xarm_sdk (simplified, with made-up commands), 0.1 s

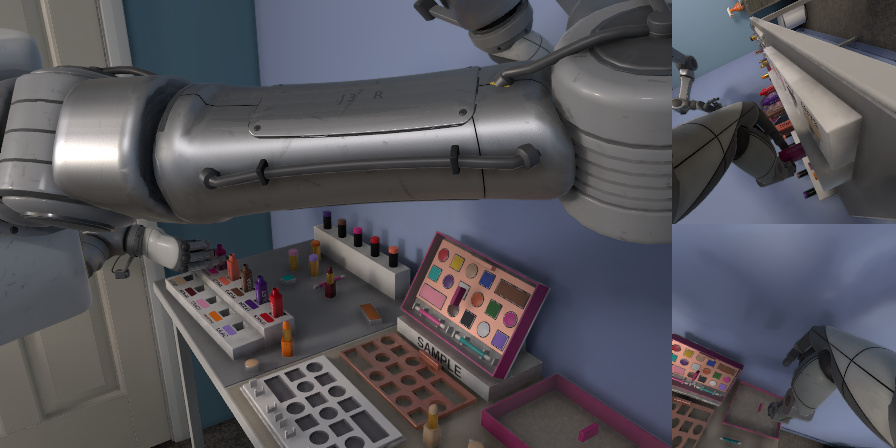R 567 -352 410, 1 0 -100, 92 -38 1, 41, tips 12 10 134, 16 88 136, 7 47 80, -11 43 72. L 528 295 70, 96 -18 -23, 18 98 -2, 9, tips 16 -33 134, 17 -68 136, 7 -49 67, -11 -46 60. Camera -79 -683 614, 64 66 -39, 71 -71 -3
right.set_servo_cartesian([567.1, -351.7, 409.7, 179.6, -0.4, 67.6])
right.set_gripper_position(335)
right.move_thumb(12.0, 10.3, 133.9)
right.move_index(16.2, 87.5, 135.6)
right.move_middle(6.6, 47.2, 80.2)
right.move_ring(-11.0, 43.1, 71.8)
left.set_servo_cartesian([528.1, 294.7, 70.3, -175.4, 76.4, 174.0])
left.set_gripper_position(76)
left.move_thumb(15.7, -33.1, 133.7)
left.move_index(16.7, -68.4, 135.8)
left.move_middle(7.1, -48.7, 67.4)
left.move_ring(-11.0, -46.4, 59.9)

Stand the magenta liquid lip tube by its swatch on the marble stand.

right.set_servo_cartesian([529.0, -397.9, 386.9, 180.1, 0.1, 56.1])
right.set_gripper_position(224)
right.move_thumb(14.0, 20.3, 133.9)
right.move_index(16.2, 76.5, 135.6)
right.move_middle(6.6, 47.1, 80.1)
right.move_ring(-11.0, 43.1, 71.7)
left.set_servo_cartesian([528.2, 295.1, 70.3, -175.4, 76.4, 174.1])
left.set_gripper_position(124)
left.move_thumb(14.7, -29.1, 134.7)
left.move_index(15.6, -73.0, 134.8)
left.move_middle(7.1, -46.7, 75.4)
left.move_ring(-11.0, -43.4, 66.9)
